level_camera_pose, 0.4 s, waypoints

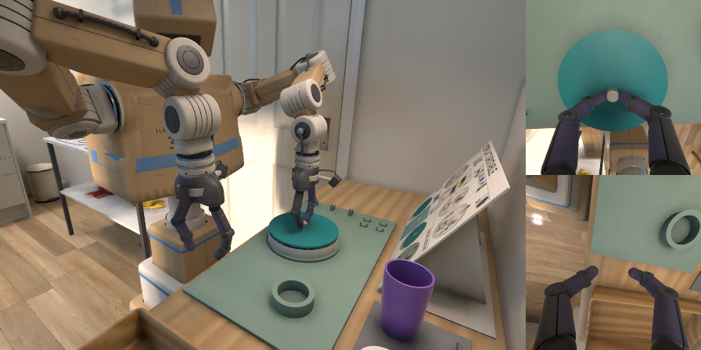R -105 288 436, 1 100 3, 90 0 -43, 45, tips 0 -31 146, 0 30 146. L 107 340 644, 0 100 0, -57 0 -82, 17, tips 0 16 146, 0 -18 147. Base. Camera 410, 0 32 95, 100 -1 0
R474572359501600503590500457045t500500500i500500500 L527585411500600500443500418017t500500500i500500500 B500500500

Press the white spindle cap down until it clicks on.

L527581411500600500443500418035t500510500i500491500
